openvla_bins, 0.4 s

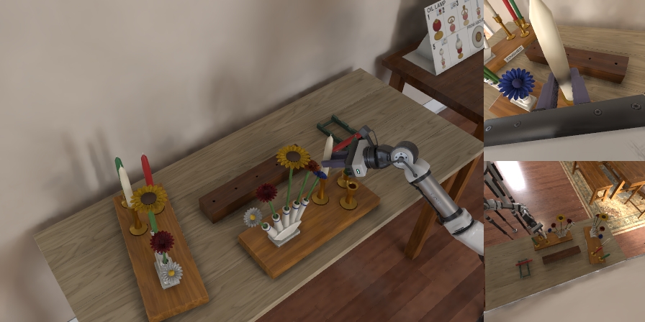R 254 -2 1373, -84 7 54, 36 -67 64, 20. Base. Camera 1202, -1 -70 -72

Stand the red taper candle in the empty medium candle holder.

128 128 128 128 128 128 93 128 128 128
